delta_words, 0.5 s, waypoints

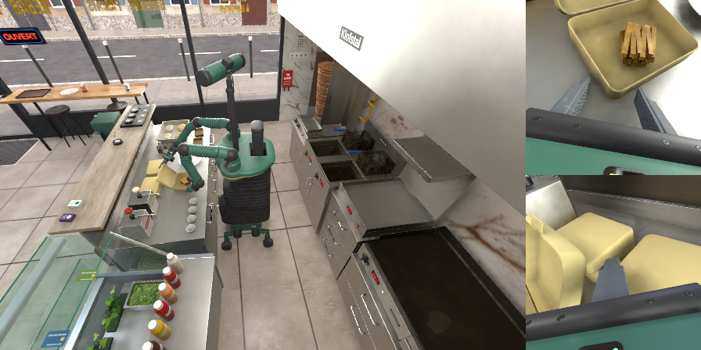R -915 1331 1466, -49 44 -75, -84 0 54, 0. L -625 1407 1289, -55 70 45, 62 -1 79, 69. Base. Camera 1435, 0 69 72, 100 0 0

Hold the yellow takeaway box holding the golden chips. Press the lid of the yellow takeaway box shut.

R right 13 up 11 near 1 L left 6 down 1 away 10 B500500500
